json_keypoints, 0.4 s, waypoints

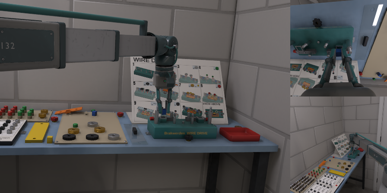R 604 -590 90, 7 -8 -99, 1 100 -8, 15. Base. Camera -416 -306 331, 96 -20 -19, -19 -98 6
{"arm": {"points": [595.5, -580.3, 209.5, 604.1, -607.3, 91.6, 604.3, -572.2, 88.8]}, "base": [0.0, 0.0, 0.000]}

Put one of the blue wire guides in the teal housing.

{"arm": {"points": [595.6, -580.2, 204.4, 604.4, -604.3, 86.2, 604.5, -574.9, 83.9]}}
